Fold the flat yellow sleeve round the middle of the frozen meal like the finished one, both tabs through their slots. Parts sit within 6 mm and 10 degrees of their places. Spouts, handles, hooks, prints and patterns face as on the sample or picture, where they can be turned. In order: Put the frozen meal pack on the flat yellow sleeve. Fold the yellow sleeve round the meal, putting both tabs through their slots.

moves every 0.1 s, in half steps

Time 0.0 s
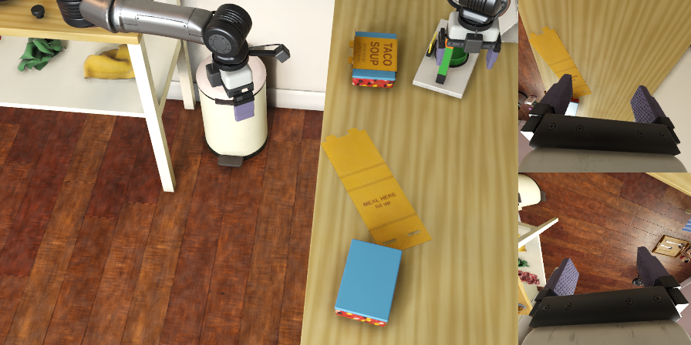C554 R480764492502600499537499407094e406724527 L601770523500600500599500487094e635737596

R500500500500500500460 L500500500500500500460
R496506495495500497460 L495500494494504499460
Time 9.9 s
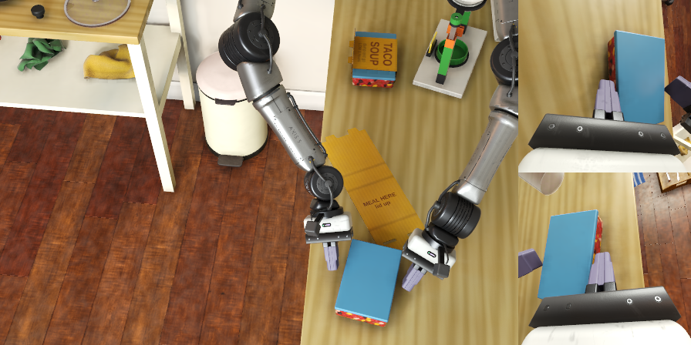C554 R530830430511565425402521504000e488752520 L566830420452576455415474546000e622757505

R518518488e528528503 L480520498
R519508492e520520502 L480508503
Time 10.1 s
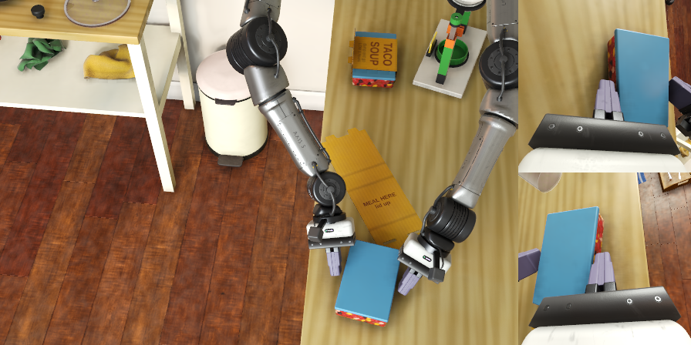C554 R532833429511565425402521504000e492755520 L564833420452576455415474546000e618761506

R519502495e517512502 L481500505
R519500495 L482500504
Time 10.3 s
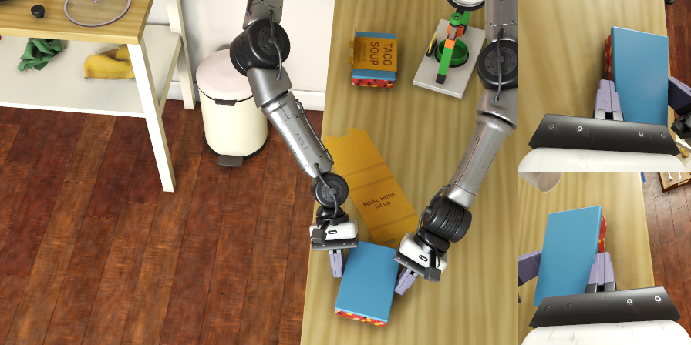C554 R533833428510565425402521505000e493756520 L563833420453576455415474545000e617761506

R519500495 L481500505
hold
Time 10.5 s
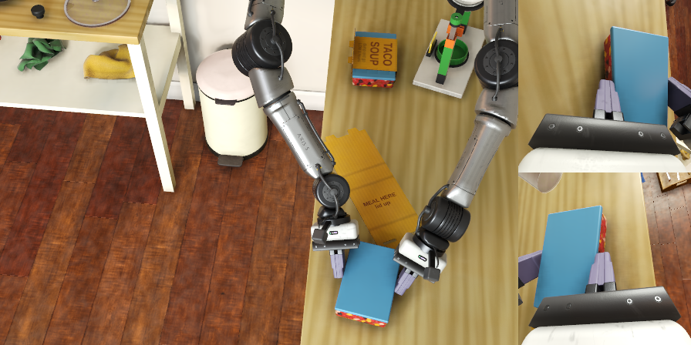C554 R534833428510565425402521505000e494756520 L563833420454576454414475545000e616760506

R517500499 L482500506501502502500
hold
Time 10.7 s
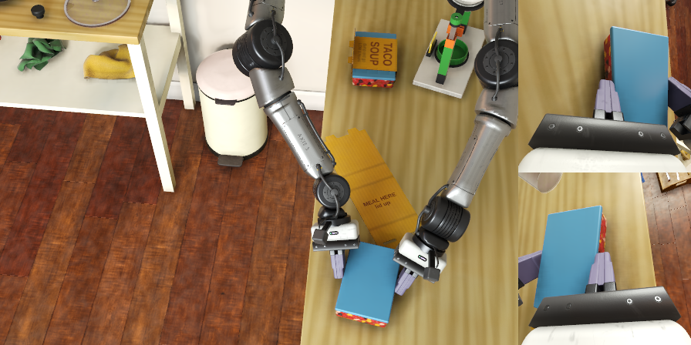C554 R534833428509565425402521506000e494756520 L563833420454576454414475545000e616760506

hold
R517488499 L482488506
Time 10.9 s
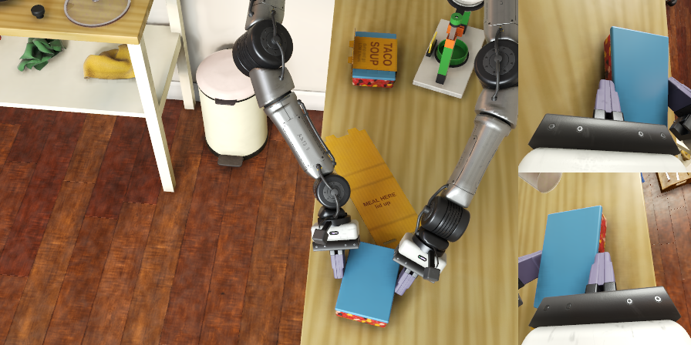C554 R534833428509565425402520506000e494756520 L563833420454576454414475545000e616760506

R517478502500498497500 L481476508
R520466512500502497500 L483466514501508502500
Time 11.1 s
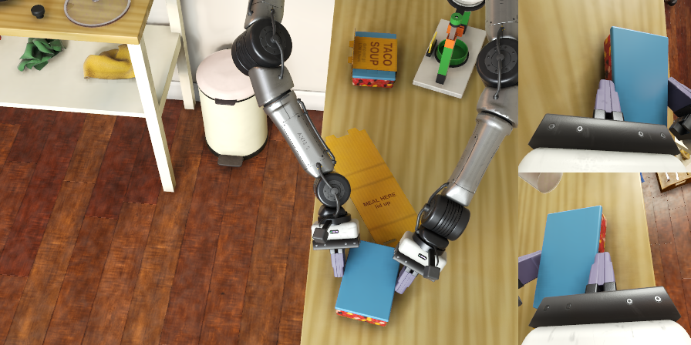C554 R534831428509565425402520506000e493755520 L563831420454576454414475544000e618758505

R524464527499508496500 L486466524502516503500
R532472546499516496500 L489474537501524504500
